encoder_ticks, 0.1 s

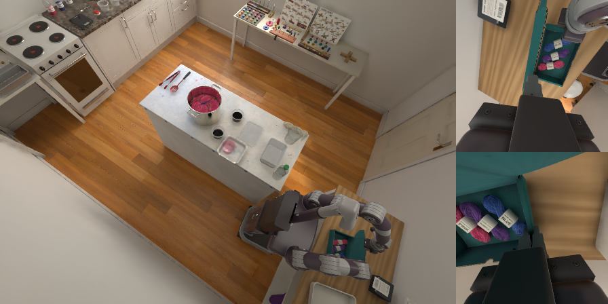R joints -17 35 48 72 0 24 13, 450 -67 68, 4 1 -100, 8 -100 0, 9. L joints -14 26 -2 113 0 24 -71, 490 78 288, 31 -8 -95, -95 -9 -31, 0. Torso joints 777. Base. Camera -472 -309 1635, -11 39 -91, 89 44 8
1850,2441,2589,2867,2042,2319,2200,9,1884,2341,2027,3337,2044,2323,1241,0,777,0,0,2048

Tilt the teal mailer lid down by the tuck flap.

1850,2443,2592,2867,2043,2312,2201,0,1879,2334,2080,3411,2053,2154,1239,0,776,0,0,2048
